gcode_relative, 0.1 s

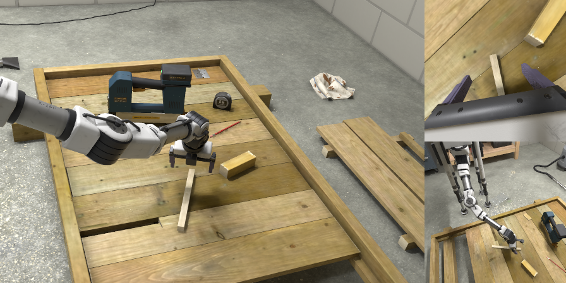R 869 219 216, 15 31 -94, 90 -44 0, 110. Camera 386 -915 1224, 35 73 -59, 93 -35 11

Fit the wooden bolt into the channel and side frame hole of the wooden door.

G91 G1 X-1.5 Y-2.1 Z-10.0 A0.0 B0.1 C-0.3 S70.0
